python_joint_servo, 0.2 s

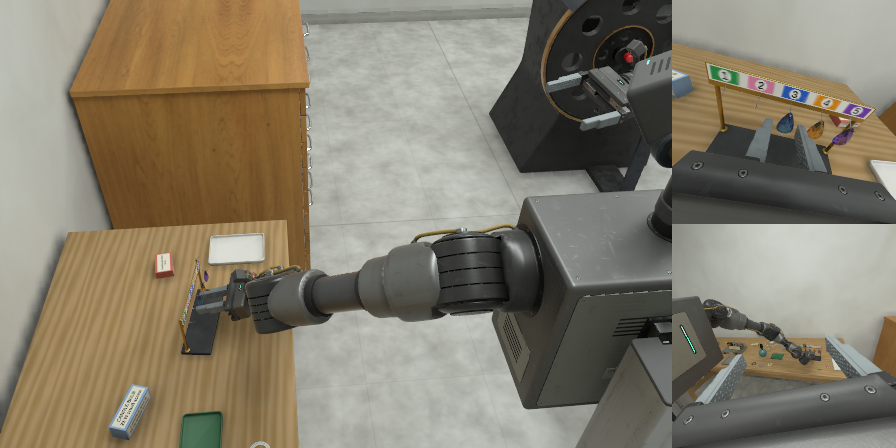R joints 63 28 -27 104 -66 33 -115, 480 -45 573, -24 97 -7, 96 24 12, 110. L joints 35 50 -74 59 2 -79 -50, 485 715 72, 13 94 -33, 99 -12 4, 32. Torso joints 877. Camera -502 503 1184, 74 -8 -67, -10 -100 1
right.servo_j([1.105, 0.482, -0.473, 1.807, -1.157, 0.576, -2.012])
right.gripper.move(0.110)
left.servo_j([0.608, 0.877, -1.297, 1.033, 0.039, -1.386, -0.873])
left.gripper.move(0.032)
torso.move(0.877)

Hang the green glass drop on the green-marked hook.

right.servo_j([1.105, 0.483, -0.471, 1.809, -1.156, 0.576, -2.011])
left.servo_j([0.604, 0.890, -1.296, 1.094, 0.039, -1.433, -0.872])
